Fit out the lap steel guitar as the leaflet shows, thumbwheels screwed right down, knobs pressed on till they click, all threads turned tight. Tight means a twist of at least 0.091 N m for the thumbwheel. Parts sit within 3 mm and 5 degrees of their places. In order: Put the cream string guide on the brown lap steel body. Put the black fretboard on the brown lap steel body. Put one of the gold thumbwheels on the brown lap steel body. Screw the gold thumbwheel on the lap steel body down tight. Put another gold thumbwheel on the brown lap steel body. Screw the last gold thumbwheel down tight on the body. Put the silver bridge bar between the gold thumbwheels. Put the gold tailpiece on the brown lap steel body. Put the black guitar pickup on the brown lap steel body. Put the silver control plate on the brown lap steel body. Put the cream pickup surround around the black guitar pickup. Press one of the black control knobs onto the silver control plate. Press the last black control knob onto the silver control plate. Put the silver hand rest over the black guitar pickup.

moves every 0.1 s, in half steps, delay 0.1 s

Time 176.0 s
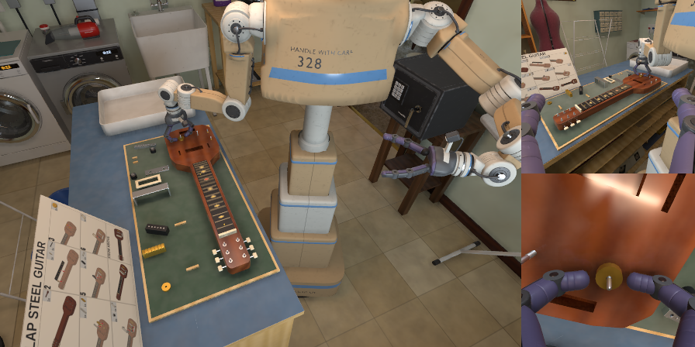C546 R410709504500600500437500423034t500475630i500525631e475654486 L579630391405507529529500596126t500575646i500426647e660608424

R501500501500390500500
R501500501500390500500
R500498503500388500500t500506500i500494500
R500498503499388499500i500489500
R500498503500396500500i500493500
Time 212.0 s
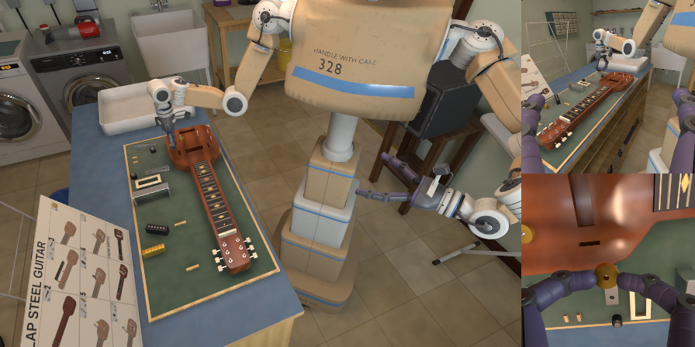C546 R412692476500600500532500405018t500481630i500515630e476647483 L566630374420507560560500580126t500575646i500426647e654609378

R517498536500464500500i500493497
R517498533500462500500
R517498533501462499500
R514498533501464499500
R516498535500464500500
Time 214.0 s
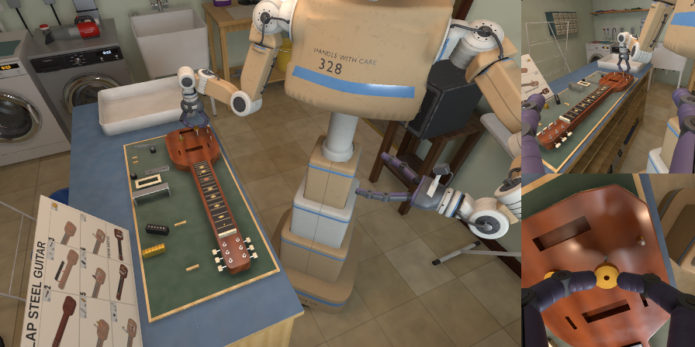C546 R428700511501600500600499496018t500481630i500516631e485651488 L567630374420507560560500580126t500575646i500426647e654609377

hold
hold
hold
R500500503
R500502503
R501502504
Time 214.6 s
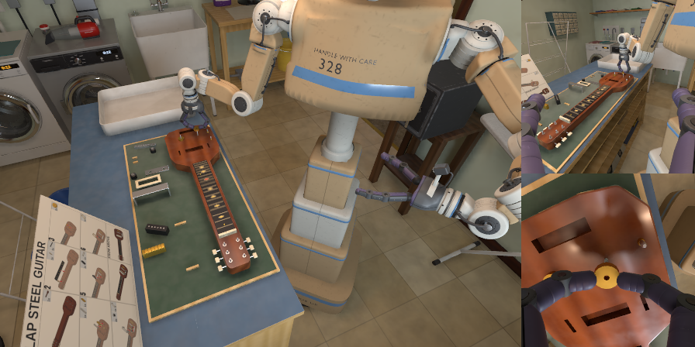C546 R427700511500600501600500496018t500481630i500516631e485651488 L567630374420507560560500580126t500575646i500426647e654609377

hold
R501500501
R501502501
R501502501
R501502501
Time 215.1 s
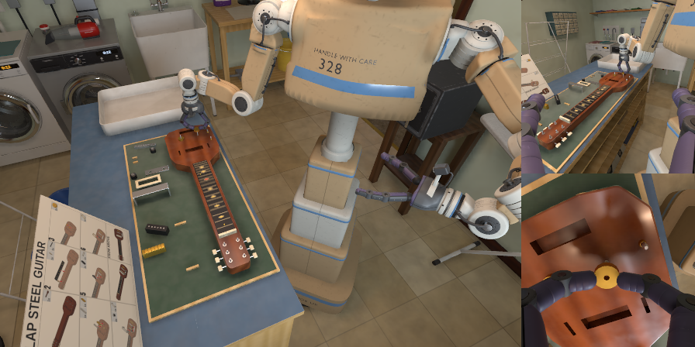C546 R427701511500600501600500496018t500481630i500516631e486651489 L567630374420507560560500580126t500575646i500426647e654609377

R501502501
R501502501
R501502501
R501504501
R501506501
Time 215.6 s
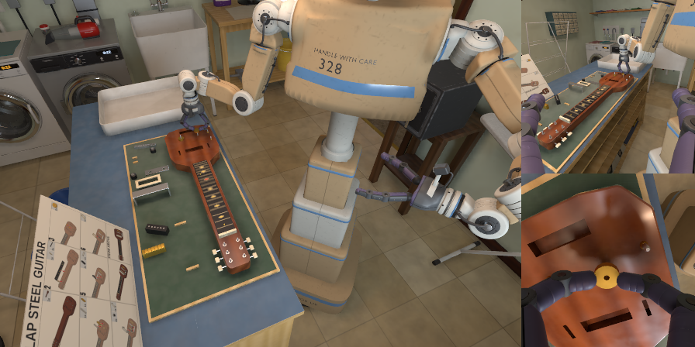C546 R427703511500600501600500496018t500481630i500516631e486652490 L567630374420507560560500580126t500575646i500426647e654609377

R501506501
R503506503499500501500
R504506502
R503506500
R501506501
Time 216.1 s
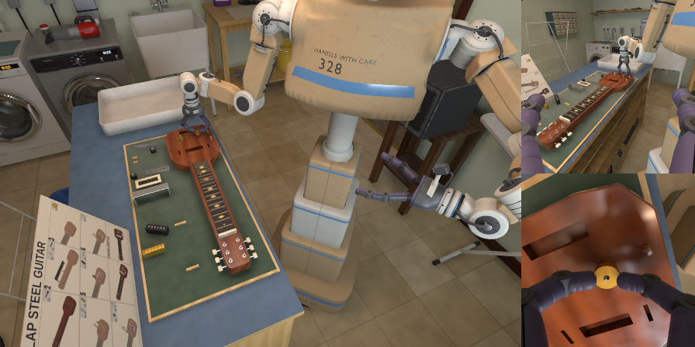C546 R427705511500600500600500496018t500481630i500516631e487652491 L567630374420507560560500580126t500575646i500426647e654609377

R501506501
R501506501i500491496
R501508501
R501508501
hold
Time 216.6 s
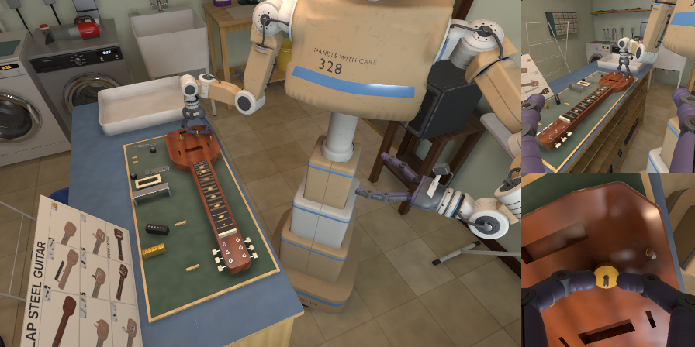C546 R427708511500600500600500496018t500481630i500515631e488652493 L567630374420507560560500580126t500575646i500426647e654609377

R501496501
hold
hold
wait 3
R499502501
R499504501
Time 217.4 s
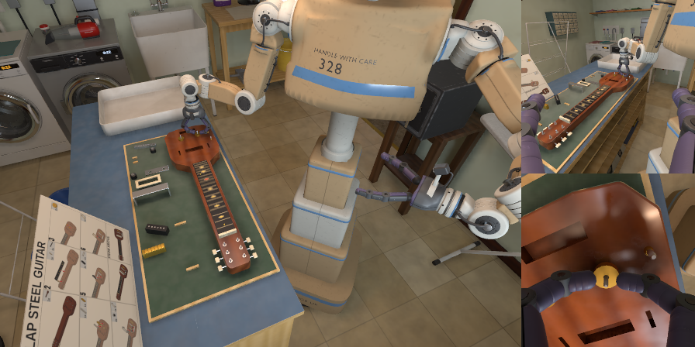C546 R427707511500600500600500496018t500481630i500515631e488652493 L567630374420507560560500580126t500575646i500426647e654609377

R499504501499500499500
hold
R499504501
hold
R500498503
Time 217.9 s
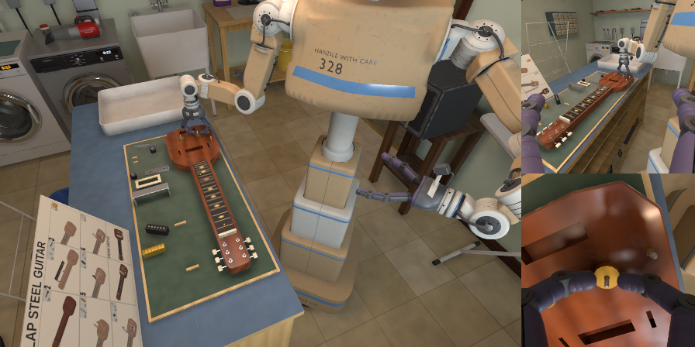C546 R427708511500600500600500496018t500481629i500516630e487652494 L567630374420507560560500580126t500575646i500426647e654609377

hold
hold
hold
R501498501
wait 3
R500498503500506500500
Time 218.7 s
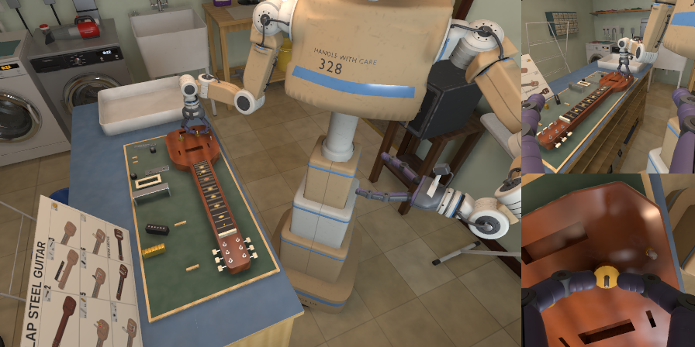C546 R427707511501600500600499496018t500481630i500516631e487652493 L567630374420507560560500580126t500575646i500426647e654609377

R499502501500542500500
R499504501501580501500t500506497i500490495
R499504501501598501500
R499504501500602500500
R499504501499604501500
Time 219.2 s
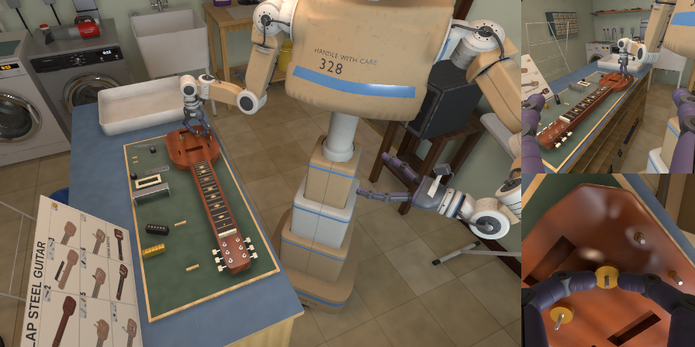C546 R427708511500600500582500443018t500481630i500516630e490653495 L567630374420507560560500580126t500575646i500426647e654609377

R498504504499604501500
R498504504500604500500
R500504503500604500500
R500502503500602500500
R498502504500604500500
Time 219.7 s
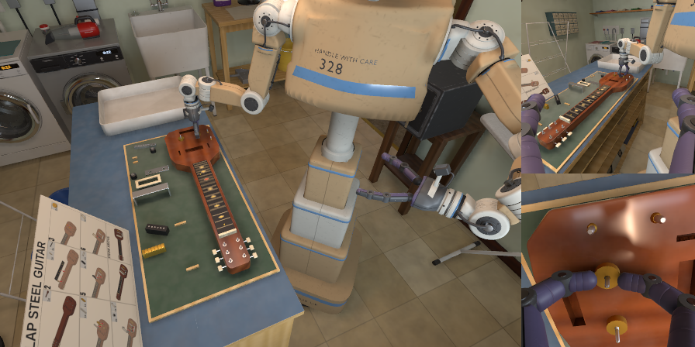C546 R427708511499600499502499400018t500482629i500516630e493653497 L567630374420507560560500580126t500575646i500426647e654609377

R500502503500604500500
R500504503500596500500t500504499i500492497
R501504504500560500500t500501499i500497499
R501504504500518500500t500499500i500501500
R501504504500464500500t500496500i500503500
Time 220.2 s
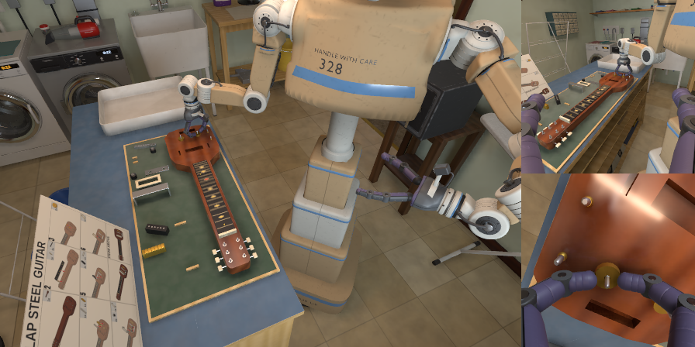C546 R427708511499600500434499425018t500482629i500516630e494654499 L567630374420507560560500580126t500575646i500426647e654609377

R501502504500422500500t500494501i500505501
R501500501499402499500t500494501i500508501
R501498501501398499500t500497500i500508500
R501498501500396500500t500499500i500505500
R501498501500400500500i500501500
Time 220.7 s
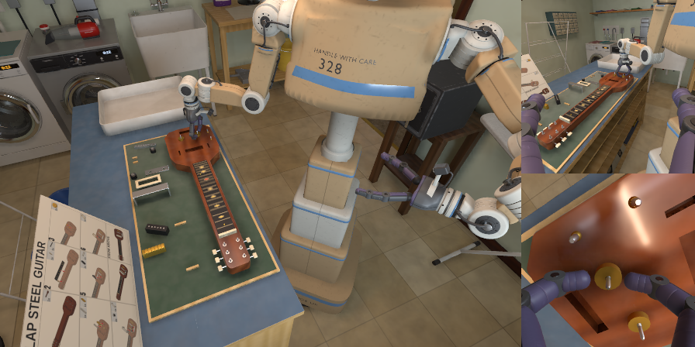C546 R427709511500600500504500400033t500475630i500525630e492653496 L567630374420507560560500580126t500575646i500426647e654609377

R501498501500400500500
R501496504500398500500i500499500
R501496501499400499500
R501498501499398499500t500506500i500494500
R501498501500400500500t500501500i500499500
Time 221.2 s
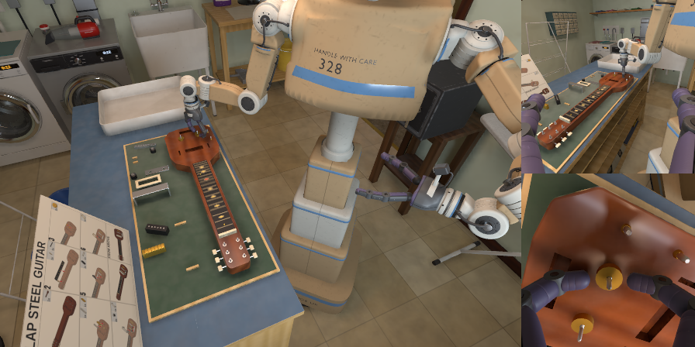C546 R427708511501600500583499444033t500475630i500525630e489653495 L567630374420507560560500580126t500575646i500426647e654609377

R501498501500404500500t500502499i500496499
R501498501500442500500t500502500i500495500
R501498501500480500500
R501496501t500503501i500496501
Rt500503500i500501500
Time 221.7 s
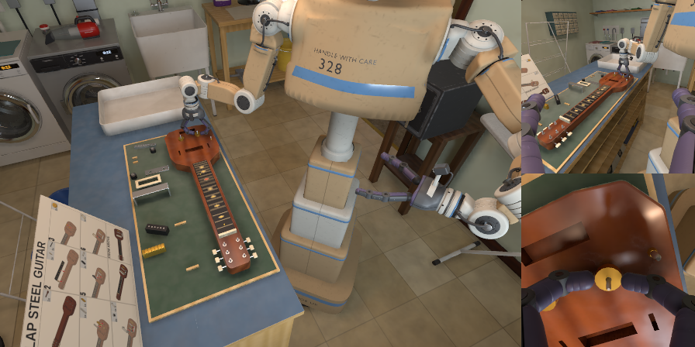C546 R427709511500600500600500497022t500480630i500519631e487652494 L567630374420507560560500580126t500575646i500426647e654609377

R501498501499508501500t500504500i500501500
R501498501500542500500t500500499i500497498
R501498501500580500500t500501498i500492497
R503498503500598500500t500503497i500489495
R501498501500600500500t500503498i500492497
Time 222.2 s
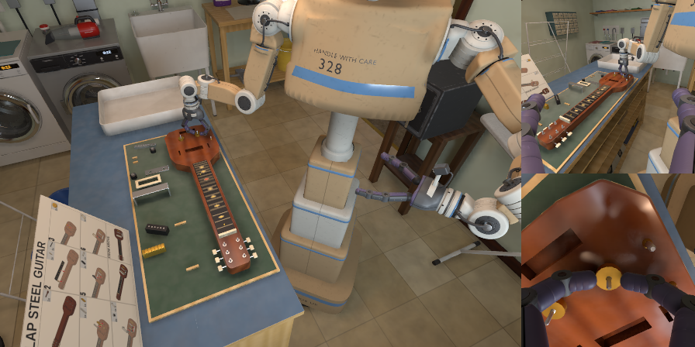C546 R427708511500600500591500458020t500481629i500518630e489653495 L567630374420507560560500580126t500575646i500426647e654609377

R500498503500602500500i500492497
R500498503501602501500t500504499i500491497
R500498503501600501500t500504498i500490496
R500498503500602500500t500504498
R500498503500602500500
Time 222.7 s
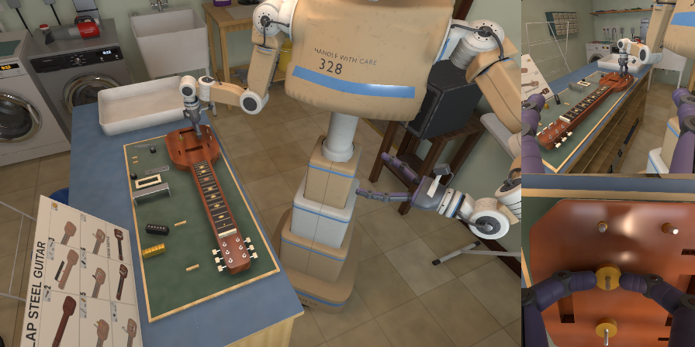C546 R427708511500600500520500402019t500481629i500517631e492653496 L567630374420507560560500580126t500575646i500426647e654609377

R500498503500602500500
R500498503500602500500
R500498503501594501500i500492497
R501498504501560501500t500501499i500497499
R501498504499516501500t500499500i500501500
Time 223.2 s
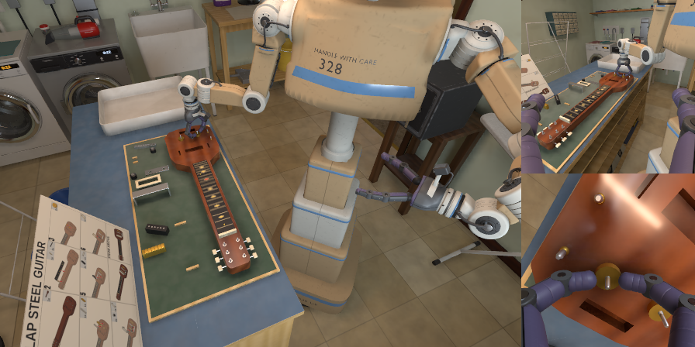C546 R427708511500600500436500423019t500481629i500517631e494654499 L567630374420507560560500580126t500575646i500426647e654609377

R501500501499462499500t500496500i500503500
R501500501500420500500t500494501i500505500
R501498501500400500500i500507500
R501498501500396500500i500505499
R501498501500396500500t500499500i500502500
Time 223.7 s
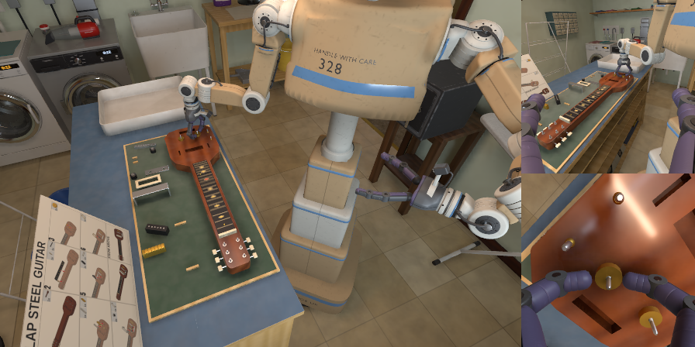C546 R427709511500600500485500401031t500476630i500523631e493653497 L567630374420507560560500580126t500575646i500426647e654609377

R501498501500400500500
R501496501499400499500
R501496501499398499500
R501498501500398500500
R501498501500398500500t500506500i500494500
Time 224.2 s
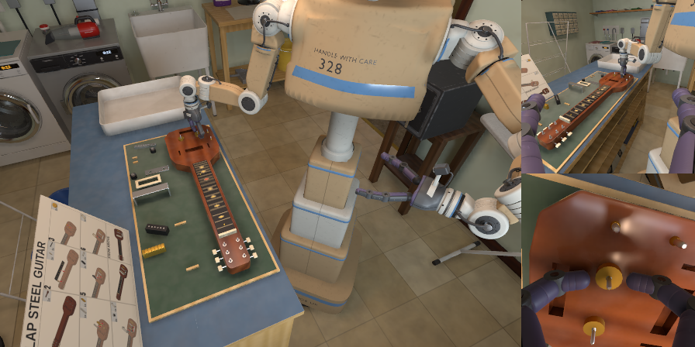C546 R427708511500600500571500429033t500475630i500524631e490653495 L567630374420507560560500580126t500575646i500426647e654609377

R501498501500398500500i500490500
R501498501500406500500i500495500
R501498501499438499500t500502500i500498500
Rt500498499i500497498
R500498503500498500500t500500499i500493497
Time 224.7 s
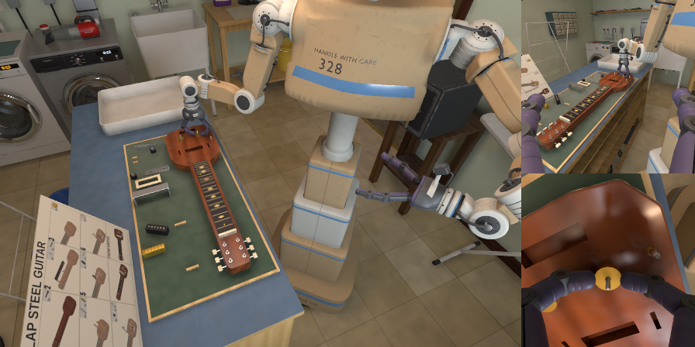C546 R427708511500600500600500497022t500481630i500519631e486652494 L567630374420507560560500580126t500575646i500426647e654609377

Rt500503498i500490495
R500498503500508500500t500504498i500490495
R500498503500542500500t500505498i500489495
R500498503500580500500
R499498501499598501500i500490496
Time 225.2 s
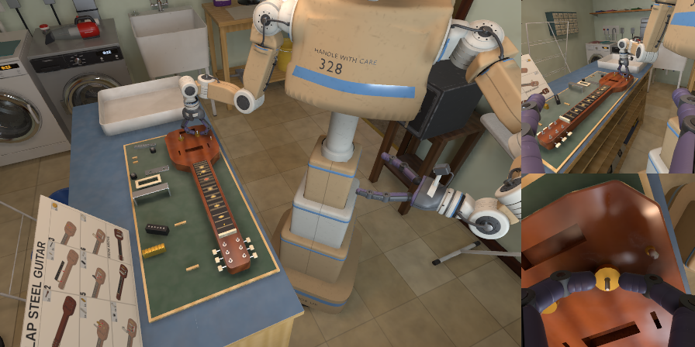C546 R427709511501600500597499477019t500481629i500517630e488652494 L567630374420507560560500580126t500575646i500426647e654609377

R499498501500604503500
R499498501501606501500
R500498503500602500500
R500498503500604500500
R500498503500602500500
